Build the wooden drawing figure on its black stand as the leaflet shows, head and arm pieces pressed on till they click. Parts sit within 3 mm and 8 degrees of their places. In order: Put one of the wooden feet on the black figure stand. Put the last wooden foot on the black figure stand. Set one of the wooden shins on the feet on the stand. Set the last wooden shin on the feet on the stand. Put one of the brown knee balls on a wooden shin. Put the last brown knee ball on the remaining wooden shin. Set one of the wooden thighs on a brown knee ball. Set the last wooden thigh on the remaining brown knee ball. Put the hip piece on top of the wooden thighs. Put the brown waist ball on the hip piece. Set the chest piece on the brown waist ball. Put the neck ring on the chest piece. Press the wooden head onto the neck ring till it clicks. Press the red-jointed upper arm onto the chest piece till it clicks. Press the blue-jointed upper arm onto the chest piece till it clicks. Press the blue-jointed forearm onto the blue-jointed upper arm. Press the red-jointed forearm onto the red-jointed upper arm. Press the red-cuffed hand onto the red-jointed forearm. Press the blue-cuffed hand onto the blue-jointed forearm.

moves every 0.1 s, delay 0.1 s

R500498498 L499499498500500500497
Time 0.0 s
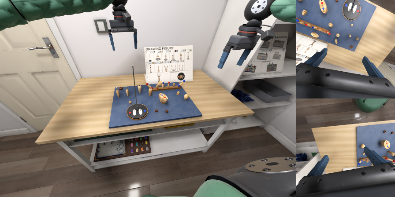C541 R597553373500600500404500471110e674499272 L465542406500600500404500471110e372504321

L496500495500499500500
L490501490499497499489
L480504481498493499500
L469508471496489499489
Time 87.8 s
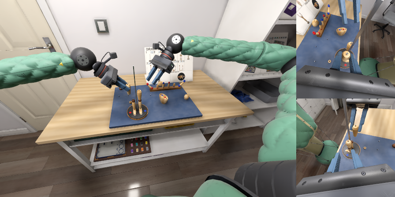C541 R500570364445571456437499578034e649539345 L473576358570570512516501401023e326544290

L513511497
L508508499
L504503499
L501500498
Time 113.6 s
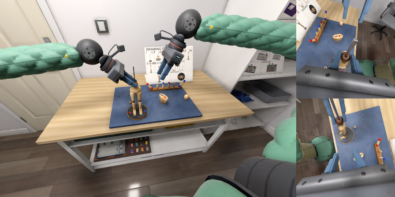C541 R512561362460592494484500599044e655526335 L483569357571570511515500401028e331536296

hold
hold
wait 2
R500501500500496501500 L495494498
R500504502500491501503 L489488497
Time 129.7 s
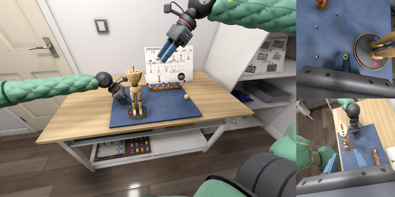C541 R511540361443582490484501599048e659515325 L470617377557582509516500401016e334556302

hold
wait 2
L500491499
L500481499
L499465498500501500500e500485500
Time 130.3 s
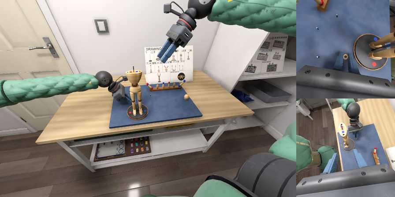C541 R511541361443582490484501599048e659515324 L470614377557582509516500401015e334556302

L499451497500502500500e502479501
L500441496500504500500e501477500
L501435495500506500500e504476502
L501436493500507500500e504478502
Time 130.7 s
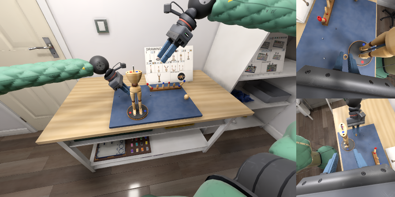C541 R511541361443582490484501599048e659515325 L470593376557582506511500401015e334546301

L502436491500507500500e506477503
L503436487500506500500
L504436483500506500500
L506439478500507499500e506479501
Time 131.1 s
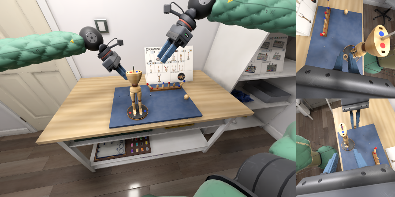C541 R511541361443582490484501599048e659515324 L471565372557582501502500400015e335535301

L508441473500507499500e506477500
L510448472500506500500
L513460474500506500500
L516481481
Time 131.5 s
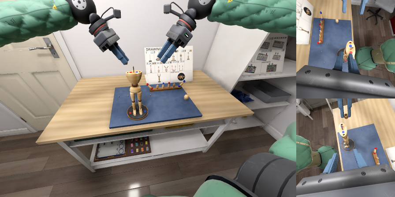C541 R511541361443582490484501599048e659515325 L475542361557582496492500400015e337524300

L518500489
L515508494499501500500
L510507497
L504503498
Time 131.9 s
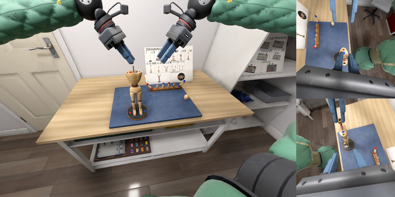C541 R510541361443582490484501599048e659515325 L482542357557582493489499401015e341522303

hold
hold
hold
hold
hold
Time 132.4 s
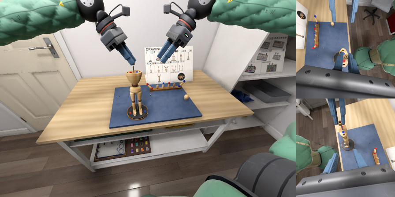C541 R510541361443582490484501599048e659515325 L483542357557582493489499401015e342522304

hold
L499499499
L499500499501500499500
L499501499
L499503499
L500504499
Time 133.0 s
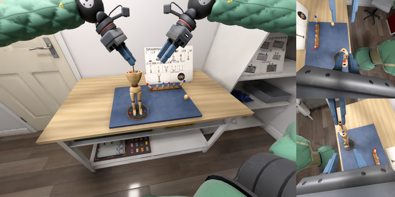C541 R510541361443582490484501599048e659515325 L482543357558582494489500401015e341523304

L500504499e501503502
L500504498
L499505499
L499504499
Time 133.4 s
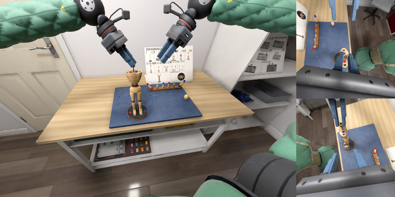C541 R510541361443582490484501599048e659515325 L483545357558581494489500401015e341523304

L499504498
L499504498
L499504499
L499504499
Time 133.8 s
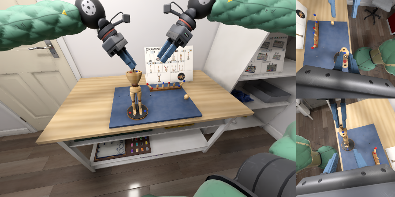C541 R510541361443582490484501599048e659515325 L483547357558581494489500401015e341524303

L499504499
L499504499
L499504499
L500503499
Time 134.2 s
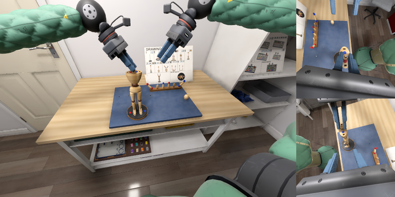C541 R510541361443582490484501599048e659515325 L482550357558581494489500401015e340526304

L500502499
hold
hold
L499499499
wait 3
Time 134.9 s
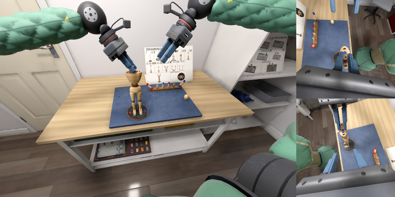C541 R510541361443582490484501599048e659515325 L483551357558581494489500401015e340526304

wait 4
L499499499500500500511
hold
hold
hold
L500498498
hold
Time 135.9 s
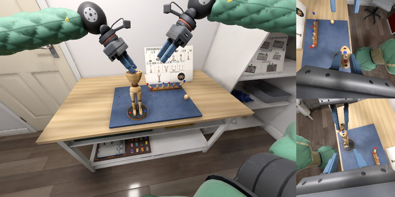C541 R510541361443582490484501599048e659515325 L482551357558581494489500401026e340526304

hold
R500499499 L498498499
R504504501500499500500 L494495499
R510510505500496500500 L489489499
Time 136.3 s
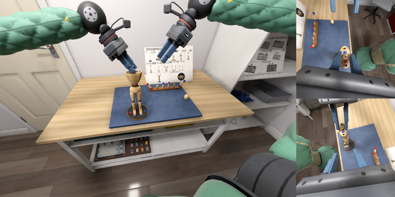C541 R511541361443582490484501599048e659515325 L482551357558581494489500401026e340526304

R520519510500492500500 L479481500
R529527514500488500500 L469475500500500500505
R536534518500485500500e510526496 L459476497
R540537520501484499500e510524495 L455481494500500500508e479502473
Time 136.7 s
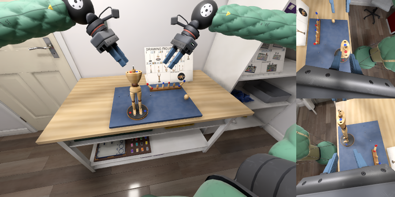C541 R521551367445581482471501596048e663524323 L472542357558581494489500401031e336526299

R541538521501483499500e508524497 L459487493
R541539520500483499500e505520499 L469491493
R542541522500483500500e503516500 L479494496
R542540522501483500500e501513502 L487495498
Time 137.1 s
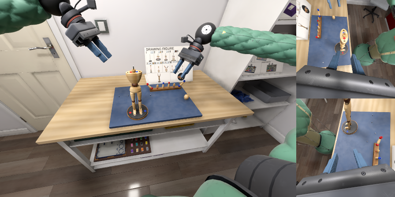C541 R539569377451582469447500585048e668534320 L456538355558581494490500401034e327526287

R542539522501483499500e499508504 L494497498
R541538521500483499500
R537537518500485499500
R531537514501487499500
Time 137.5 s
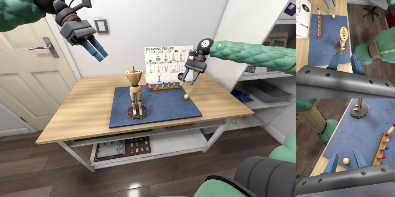C541 R558586386460581458428500569048e669540319 L454537355558581494489500401034e325527285

R520535506501490499500
R507530498501494499500
R499520495
R497511495e496498506
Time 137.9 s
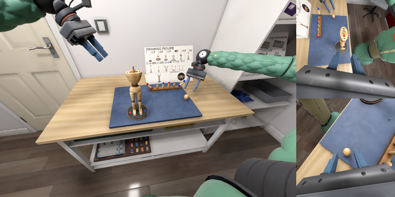C541 R565601388466582454419500559048e669544320 L454537355558581494489500401034e325527284

R497504497
R498499498
hold
hold
R500498499
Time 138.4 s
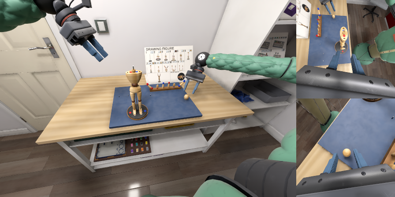C541 R564604387466582454419500559048e669544320 L454537355558581494489500401034e325527285

hold
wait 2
R498504498
R497511496
R496517495
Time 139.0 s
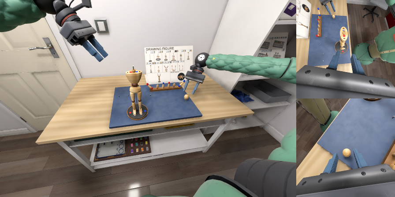C541 R564605387466582454419500559048e669544321 L454537355558581494489500401034e326527285

R495519494500500500500
R496515495
R498509497
R499504498
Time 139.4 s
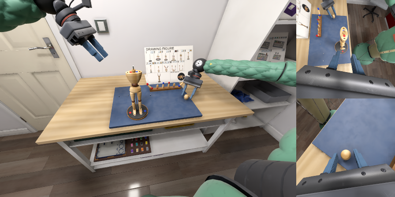C541 R562613385466582454419500559048e668545321 L454537355558581494489500401034e325527285

R499500498
hold
R500498499500500500460
R500498499500500500460
R499498499500500500460
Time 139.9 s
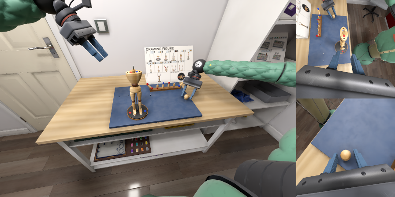C541 R562614385466582454419500559048e668546321 L454537355558581494489500401034e326527285

R499498499500500500460
R500498499500500500490
R500498499500500500490
R499498499500500500490
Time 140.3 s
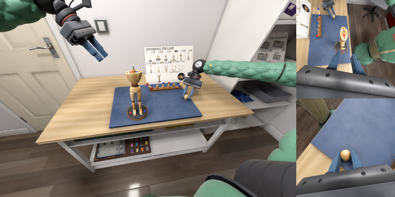C541 R562614385466582454419500559030e668546321 L454537355558581494489500401034e326527285

hold
hold
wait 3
R500492499
R499483498e497494504
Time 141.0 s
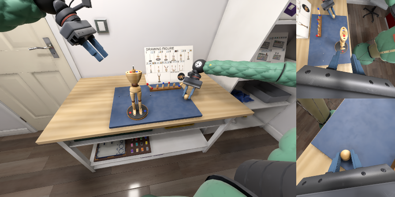C541 R562614385466582453419500559030e668546322 L454537355558581494489500401034e326527285

R494470497e496491505
R487459495e494488507
R474456491e489484513
R462456487
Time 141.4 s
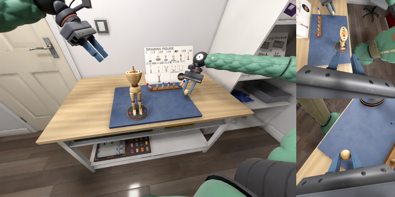C541 R558600384466582454419500559030e668543321 L454537355558581494489500401034e325527285

R456457486
R455458486500500500500
R456458485e477473523
R455457484
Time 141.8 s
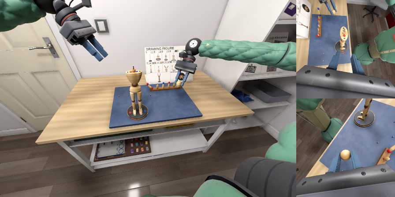C541 R540582378467582454419500559030e662534329 L454537355558581494489500401034e326527285

R455457485
R456459486e472474523
R456459486e470471522
R456458485e468471521
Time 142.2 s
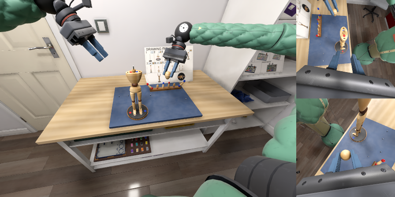C541 R520564373467582454419501559030e652522337 L454537355558581494489500401034e326527285

R456458485e466472520
R456459486e465472519
R456460486e464472518
R457461485e464473516
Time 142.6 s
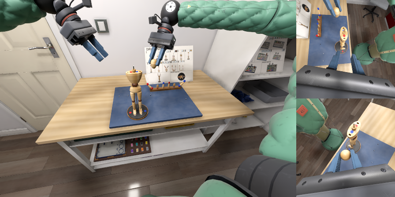C541 R501547367467582454419501559030e639509344 L454537355558581494489500401034e326527285

R460469483e465477514
R465479483e470482512
R475494484
R484507485
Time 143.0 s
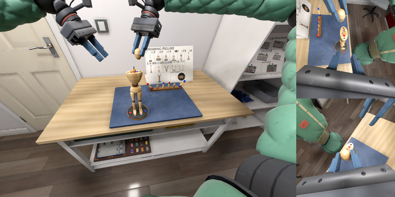C541 R485536360467582454419501559030e626498349 L454537355558581494489500401034e326527285

R491511488
R495507492
R498502495
hold
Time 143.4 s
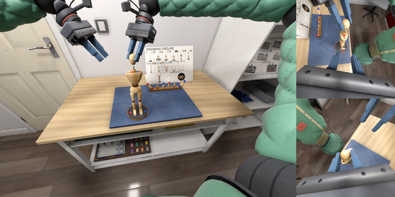C541 R481540356466582454419500559030e622498351 L454537355558581494489500401034e326527285

hold
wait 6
R501499499
hold
hold
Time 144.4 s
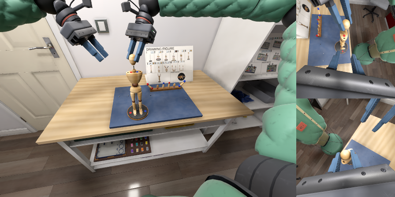C541 R481540356466582454419500559030e622498351 L454537355558581494489500401034e326527285

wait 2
R500499499
R500501499
R500503499
R500503499
R500503499
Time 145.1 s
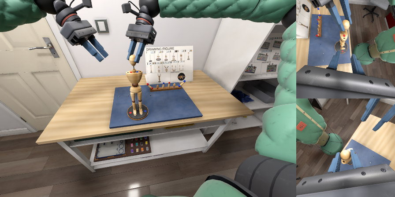C541 R481541356466582454419500559030e623498351 L454537355558581494489500401034e326527285

R500503499501500501500
R500503499
R500504499500500500500e496501503
R500505499
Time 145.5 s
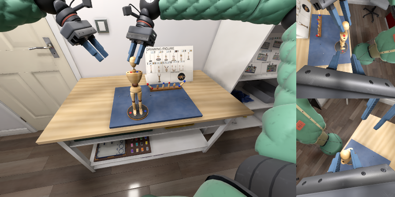C541 R481542356465582454419499559030e623499351 L454537355558581494489500401034e326527285

R500505499
hold
hold
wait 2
R500503499
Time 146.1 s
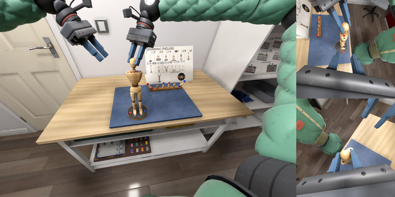C541 R481544356466582454419500559030e623499351 L454537355558581494489500401034e326527285

R500504499
R500507499
R500509499
R500510499
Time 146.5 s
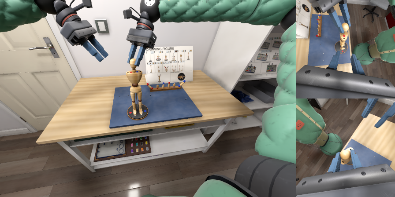C541 R481545356465582454419499559030e623500352 L454537355558581494489500401034e326527285

R500508499
hold
hold
R500504499
R500501498
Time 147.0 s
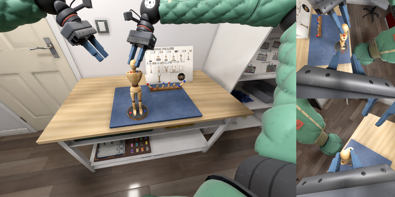C541 R481545357465581453419499559030e623501353 L454537355558581494489500401034e326527285

hold
hold
hold
R500499499
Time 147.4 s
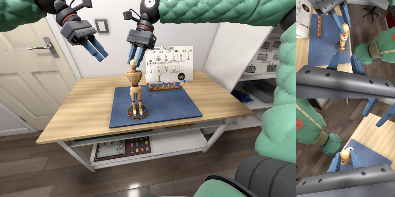C541 R481545356466582454419500559030e623500352 L454537355558581494489500401034e326527285

R500498499501500499511
hold
R500498498500500500500
hold
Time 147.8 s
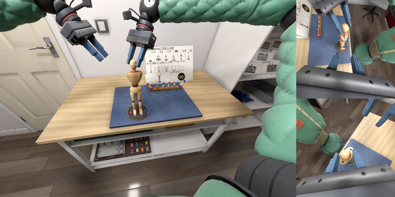C541 R481545356466582454419500559041e623500352 L454537355558581494489500401034e326527285

hold
hold
R503494503 L503504504500499500500
R507488507e500500500 L508510511500498500500
R514481514e504499497 L516519521500497500500
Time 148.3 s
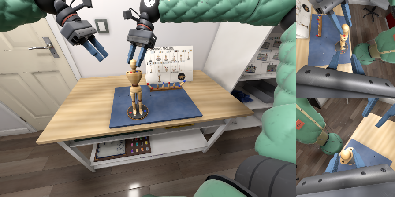C541 R482544357466582454419500559041e623500352 L455538356558581494490500401034e327527285

R522475518e509501494 L523526529500496499500
R533477516e517506491 L528532536500495499500
R541481512e524510487 L530536540500495499497
R539486507e523511488 L532537540501495500500
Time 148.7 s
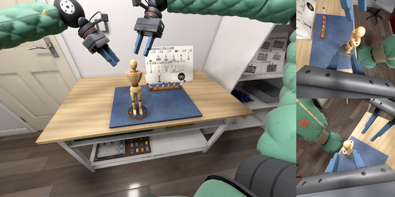C541 R491535364466582454419500559041e630500347 L464549368559581497496499400034e333530295

R531490503e517511492 L531537540501494500500
R520493501e510507496 L530537542501494499500
R510496500e504504499 L528538542501494499500
R503497500 L529538542501493499500
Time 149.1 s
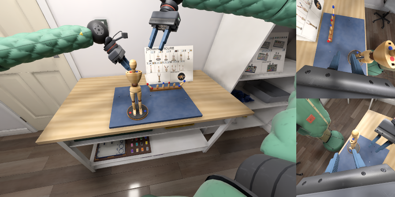C541 R505531366466582454420500559041e638504341 L477566386559580501503499400031e344535310

L529537541501494499500
L530536538501495499497
L528536533501495499497
L522532523502496499500
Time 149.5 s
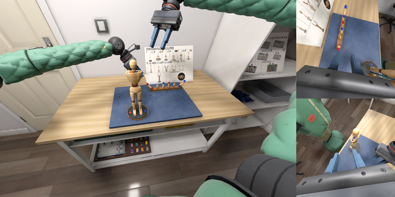C541 R506531366466582454419500559041e639504341 L490583404560580506511499401028e358543323

L517528512
L511520505501499500500
L506511501e509506506
L502504499e506503504
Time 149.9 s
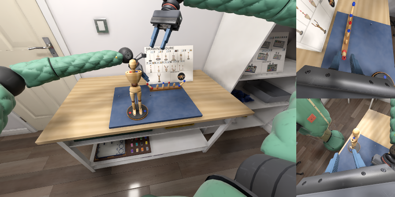C541 R506531366466582454419500559041e639504340 L498595411560579509514500401028e365549328

hold
hold
hold
hold
hold
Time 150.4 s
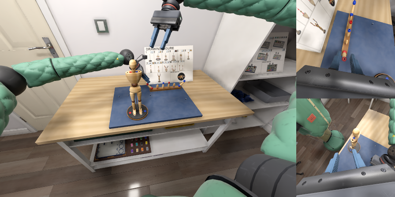C541 R506531366466582454419500559041e639504341 L499597411560579509515500401028e366549329

hold
hold
hold
R499498498
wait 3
L501503499
L503509500
L505517500500499500500
L507523500
